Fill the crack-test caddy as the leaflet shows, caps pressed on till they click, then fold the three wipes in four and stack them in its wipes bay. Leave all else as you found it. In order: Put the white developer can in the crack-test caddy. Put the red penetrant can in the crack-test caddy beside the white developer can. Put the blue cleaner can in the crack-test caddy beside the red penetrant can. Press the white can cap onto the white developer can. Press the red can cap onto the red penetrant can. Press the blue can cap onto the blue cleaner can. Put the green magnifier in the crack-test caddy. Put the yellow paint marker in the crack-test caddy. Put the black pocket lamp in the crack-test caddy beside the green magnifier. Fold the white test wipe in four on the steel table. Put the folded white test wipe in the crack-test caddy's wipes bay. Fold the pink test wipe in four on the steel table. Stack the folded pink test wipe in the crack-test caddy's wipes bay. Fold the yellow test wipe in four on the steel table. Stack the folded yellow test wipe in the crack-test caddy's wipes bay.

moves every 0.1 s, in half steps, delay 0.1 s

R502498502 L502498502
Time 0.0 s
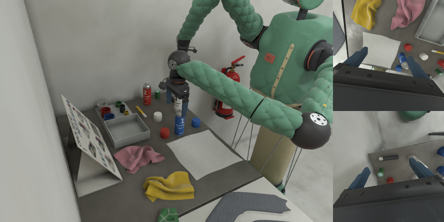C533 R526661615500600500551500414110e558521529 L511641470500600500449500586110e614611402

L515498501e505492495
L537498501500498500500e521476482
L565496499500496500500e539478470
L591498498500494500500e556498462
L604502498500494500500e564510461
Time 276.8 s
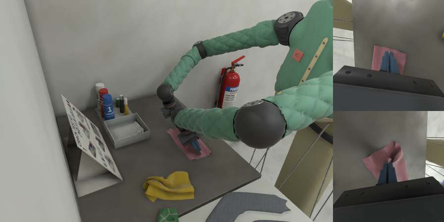C533 R519699522537593500589465529002e559626631 L543699470547588500417544466002e559585369

R476510494504492491500 L492512500507490493500
R470512494504492491500 L490514500508488490500
R470516494505492493500 L489518498510488490500
R475516495505492493500 L487518494511490492500
R480516492505496493500 L489518494509494492500
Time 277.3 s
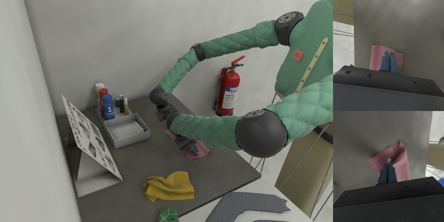C533 R512703521544590506584457534002e554628622 L540703470553584511424553462002e562593367

R482516493505500493500 L488516492507498493500
R489514494503500495500 L492514491505498495500
R493508495 L495508493504498497500
R497500496502500500500
L504498497502500500500
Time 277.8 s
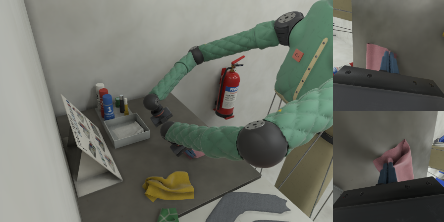C533 R508707519548587508581452534002e552630617 L536707468557580517428559463002e563597367

hold
hold
hold
R502494502496494503500
R500488502493488505500
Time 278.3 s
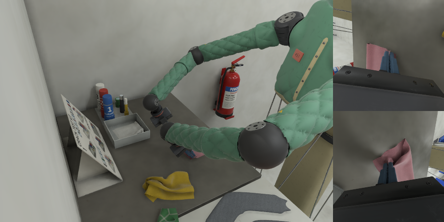C533 R508707519548587509581452534002e552630617 L536707468557580517428559463002e563597366

R500480502489482508500 L504498499
R500474500488478511500
R500474498486476511500
R498478498486474511500
R496482499485474509500e494488501
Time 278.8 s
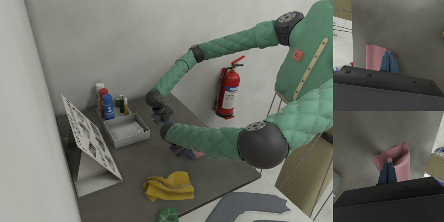C533 R508703519540591507576463553002e553627621 L536707469557580517428559463002e563598366

R493486497487472505500
R489494496490472500500
R485500495491472498500
R487502494493478497500
R491502496496482499500
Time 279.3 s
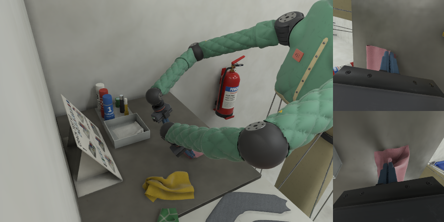C533 R505702518537593506561470573002e551626619 L536707469557580518428559463002e563598366

hold
R498496502
hold
hold
R500496502500500500500
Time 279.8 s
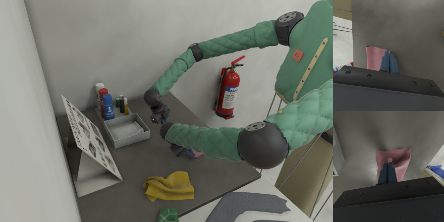C533 R504702518537593507557471577002e550626619 L536707469557580518428559463002e563598366

hold
R498502500502504502500
R496506501505512503500
R494512501505518505500
R492518502507522505500
